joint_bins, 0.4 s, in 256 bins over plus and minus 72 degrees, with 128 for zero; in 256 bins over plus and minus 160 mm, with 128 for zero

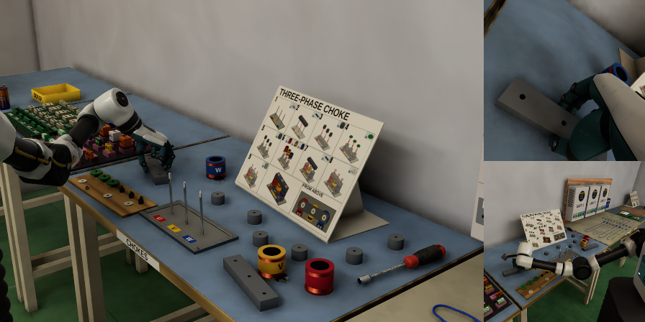R joints 58 -4 49 -35 -81 60, 688 -274 19, -1 0 -100, 54 -84 0, 32, tips 15 23 124, 23 70 125, 6 70 125, -10 42 56, -22 41 51. Torso joints 257. Base. Camera -879 -887 663, 91 21 -35, 22 -98 -1

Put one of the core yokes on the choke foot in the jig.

125 130 147 132 116 115 45 128 128 128 128 128 128 128 128 128 128 128 128 128 128 128 128 128 128 128
